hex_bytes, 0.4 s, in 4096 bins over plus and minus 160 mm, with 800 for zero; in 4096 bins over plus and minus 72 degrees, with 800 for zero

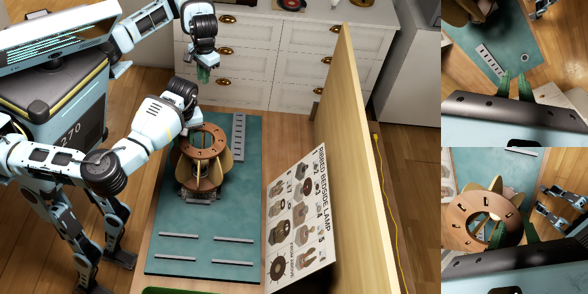R -67 1003 922, 0 100 1, -95 1 -32, 34. L -14 967 1192, -1 100 0, -66 -1 75, 17. Base. Camera 1282, 4 74 67, 100 -5 0

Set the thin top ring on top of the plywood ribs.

80080284E800800800FF8800800800800800800D78800800800
